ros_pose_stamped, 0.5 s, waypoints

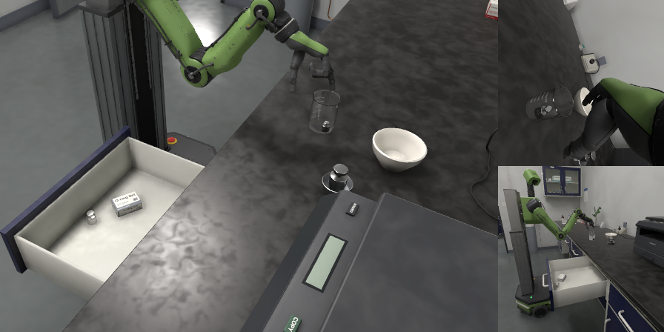R 605 -172 349, 32 -37 -87, 85 52 9, 57, tips 15 -3 124, 15 96 126, 6 43 73, -10 41 66. Camera 867 -1163 981, -29 69 -67, 90 44 7
pose: {position: {x: 0.6051, y: -0.1719, z: 0.3490}, orientation: {x: 0.485, y: 0.838, z: -0.083, w: 0.238}}
gripper: {position: 0.0570}
thumb: {thumb_x: 0.0151, thumb_y: -0.0025, thumb_z: 0.1244}
index: {index_x: 0.0146, index_y: 0.0957, index_z: 0.1258}
middle: {middle_x: 0.0060, middle_y: 0.0434, middle_z: 0.0735}
ring: {ring_x: -0.0100, ring_y: 0.0405, ring_z: 0.0656}

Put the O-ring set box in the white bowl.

pose: {position: {x: 0.4874, y: -0.2735, z: 0.3041}, orientation: {x: 0.718, y: 0.674, z: -0.056, w: 0.168}}
gripper: {position: 0.0573}
thumb: {thumb_x: 0.0152, thumb_y: -0.0028, thumb_z: 0.1244}
index: {index_x: 0.0147, index_y: 0.0959, index_z: 0.1258}
middle: {middle_x: 0.0057, middle_y: 0.0435, middle_z: 0.0738}
ring: {ring_x: -0.0100, ring_y: 0.0406, ring_z: 0.0652}
